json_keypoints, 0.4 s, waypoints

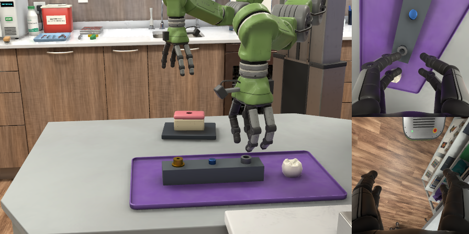R 357 -151 108, 0 0 -100, 0 100 0, 126, tips 18 -74 147, 18 74 147, -18 74 147, -18 -74 147. L 519 515 82, 0 -1 -100, -10 -99 1, 36, tips 18 26 147, 18 -26 146, -18 -26 147, -18 26 146. Base. Camera 1099 1287 449, -43 -85 -31, -89 46 -1
{"right": {"points": [357.3, -151.0, 227.6, 357.1, -224.1, 107.6, 357.2, -78.0, 107.6], "thumb": [18.4, -73.8, 146.7], "index": [18.4, 73.6, 146.7], "middle": [-18.4, 73.6, 146.7], "ring": [-18.4, -73.6, 146.7]}, "left": {"points": [519.9, 516.4, 201.6, 516.6, 487.0, 81.9, 522.3, 542.8, 81.2], "thumb": [18.4, 26.1, 147.0], "index": [18.4, -25.9, 146.5], "middle": [-18.4, -26.1, 146.6], "ring": [-18.4, 25.9, 146.5]}, "base": [0.0, 0.0, 0.000]}

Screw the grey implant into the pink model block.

{"right": {"points": [357.2, -151.3, 227.5, 357.1, -224.3, 107.5, 357.1, -78.2, 107.6]}, "left": {"points": [520.1, 538.7, 199.7, 516.5, 510.6, 79.7, 523.3, 566.5, 79.6], "index": [18.4, -25.7, 146.6], "middle": [-18.4, -25.7, 146.6], "ring": [-18.4, 25.7, 146.6]}}
